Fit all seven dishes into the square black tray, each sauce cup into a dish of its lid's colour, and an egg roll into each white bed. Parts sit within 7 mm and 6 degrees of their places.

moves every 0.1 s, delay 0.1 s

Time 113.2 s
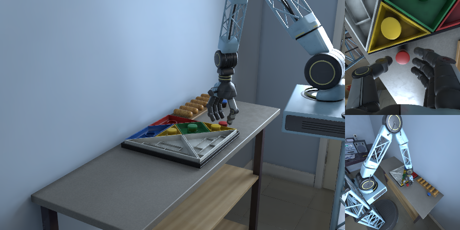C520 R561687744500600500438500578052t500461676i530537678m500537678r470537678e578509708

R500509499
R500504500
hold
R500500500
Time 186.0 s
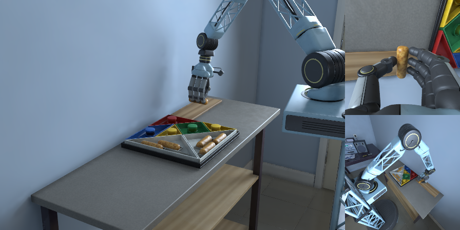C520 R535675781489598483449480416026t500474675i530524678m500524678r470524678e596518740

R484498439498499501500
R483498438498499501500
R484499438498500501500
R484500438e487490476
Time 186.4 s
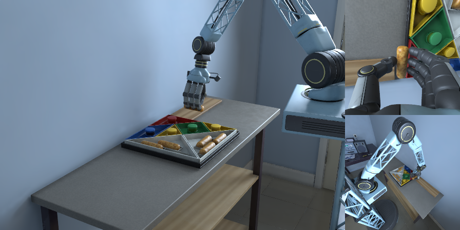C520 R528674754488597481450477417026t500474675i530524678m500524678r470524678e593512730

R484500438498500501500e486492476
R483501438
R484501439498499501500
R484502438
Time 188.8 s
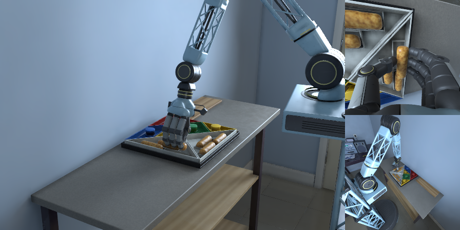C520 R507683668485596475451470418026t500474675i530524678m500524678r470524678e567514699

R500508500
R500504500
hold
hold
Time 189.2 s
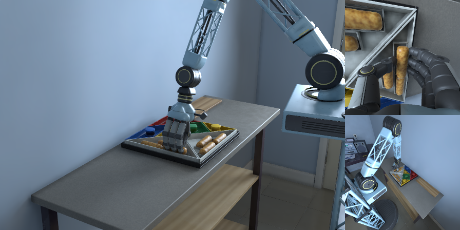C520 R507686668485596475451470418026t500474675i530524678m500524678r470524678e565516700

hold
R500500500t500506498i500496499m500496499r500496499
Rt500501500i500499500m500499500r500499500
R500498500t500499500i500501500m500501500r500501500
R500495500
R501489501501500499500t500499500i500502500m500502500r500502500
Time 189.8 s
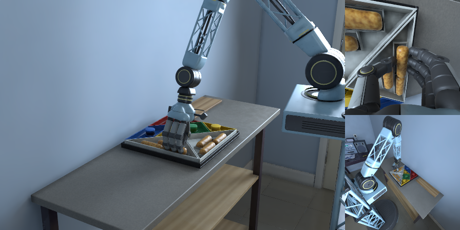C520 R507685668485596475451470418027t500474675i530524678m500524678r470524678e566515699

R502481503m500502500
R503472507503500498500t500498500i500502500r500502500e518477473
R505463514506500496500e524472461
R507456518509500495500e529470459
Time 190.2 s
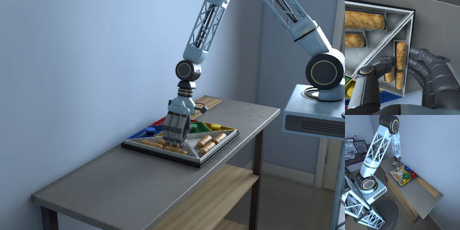C520 R508676670487597478451474417030t500472675i530526678m500526678r470526678e573506689

R509452524511500493500
R510454527511500492500
R509459524511500493500
R507469518509500494500
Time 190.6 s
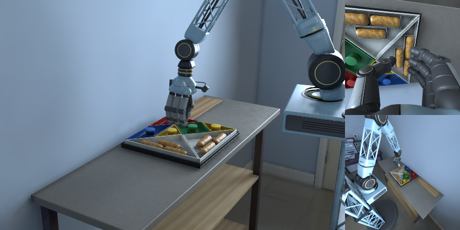C520 R512656680495600492449490415031t500471675i530527678m500526678r470526678e587495676

R505479513507500496500
R503489508504500497500
hold
hold
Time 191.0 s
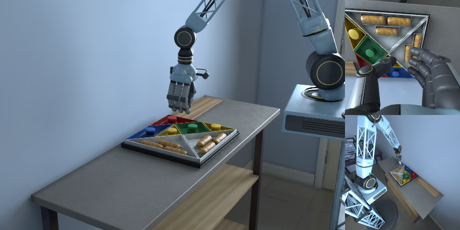C520 R514648685500600500449499414031t500471675i530527678m500526678r470527678e590493673

hold
hold
hold
hold
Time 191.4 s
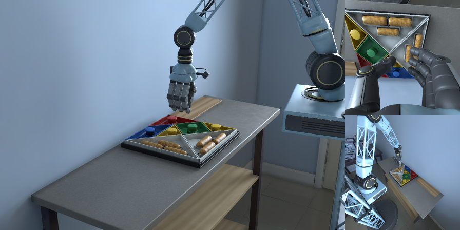C520 R514649685500600500449500414031t500471675i530527678m500526678r470527678e590493673

hold
hold
hold
hold
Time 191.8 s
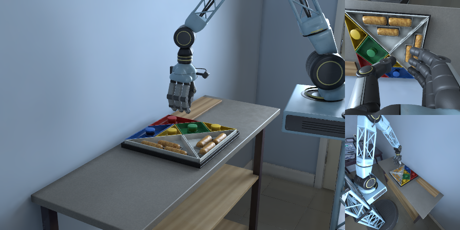C520 R514649685500600500449500414031t500471675i530527678m500526678r470527678e590493673

hold
hold
hold
hold
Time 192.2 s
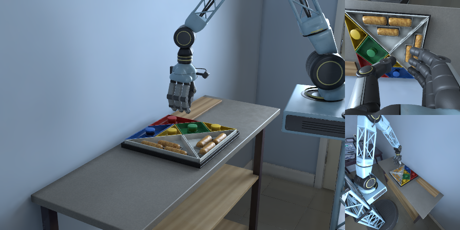C520 R514649685500600500449500414031t500471675i530527678m500526678r470527678e590493673

done
